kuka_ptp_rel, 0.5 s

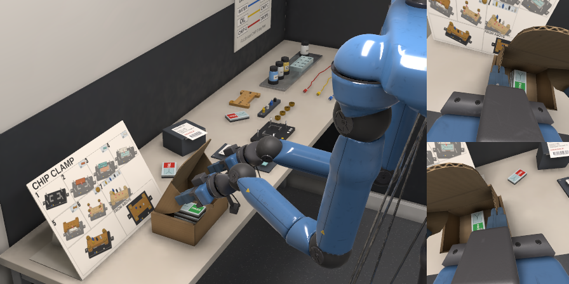R joints -19 -1 104 -23 -51 30, 594 -113 144, 83 -4 -55, -7 -100 -4, 2. L joints -24 1 102 -27 -53 35, 596 74 145, 83 3 -55, 5 -100 3, 2. Torso joints 830. Base. Camera -197 1350 1160, 42 -77 -48, -88 -47 -1

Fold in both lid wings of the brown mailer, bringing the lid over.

R: PTP_REL {A1 -2.24, A2 -5.97, A3 -10.73, A4 -40.07, A5 23.94, A6 39.57}
R: GRIP(0.0)
L: PTP_REL {A1 -2.72, A2 -5.58, A3 -10.86, A4 -39.87, A5 21.22, A6 39.07}
L: GRIP(0.4)
